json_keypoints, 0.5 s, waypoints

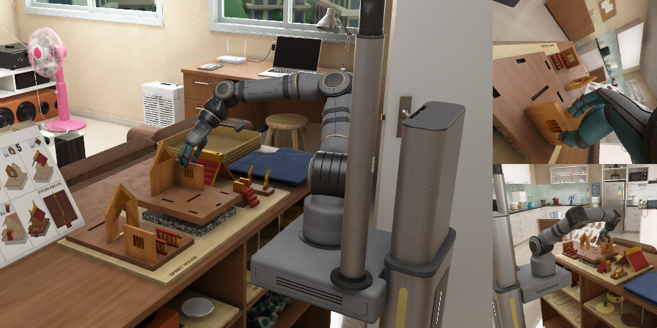R 505 -36 155, 34 4 -94, 3 100 5, 32, tips 12 16 104, 20 60 105, 6 60 105. Base. Camera -419 1183 728, 48 -80 -36, -86 -52 0
{"arm": {"points": [463.9, -40.3, 267.9, 504.3, -62.1, 154.0, 505.6, -10.1, 156.4], "thumb": [12.3, 15.5, 104.3], "index": [20.0, 60.1, 105.3], "middle": [5.8, 60.3, 105.0]}, "base": [0.0, 0.0, 0.000]}

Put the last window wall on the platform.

{"arm": {"points": [430.9, 55.7, 298.4, 471.4, 29.9, 184.5, 472.4, 88.5, 186.7], "thumb": [12.3, 13.3, 104.3], "index": [20.2, 65.0, 105.6], "middle": [5.7, 64.4, 105.0]}, "base": [-0.1, 0.0, 0.000]}
